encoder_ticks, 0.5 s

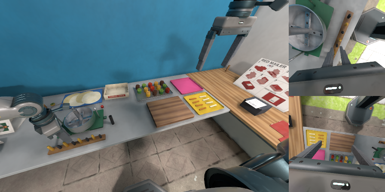R joints -6 129 23 108 -49 90 -152, 442 -426 419, 0 0 -100, 0 100 0, 128. L joints 113 57 -124 128 -90 70 8, 471 302 92, 0 0 -100, -86 -50 0, 25. Torso joints 704. Base. Camera 135 -23 599, 72 -21 -67, -28 -96 0
1979,3517,2308,3276,1494,3071,320,128,3329,2692,632,3502,1028,2849,2136,25,704,0,0,2048

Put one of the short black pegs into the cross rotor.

1979,3518,2308,3275,1494,3071,320,128,3300,2689,625,3499,998,2832,2146,25,704,0,0,2048
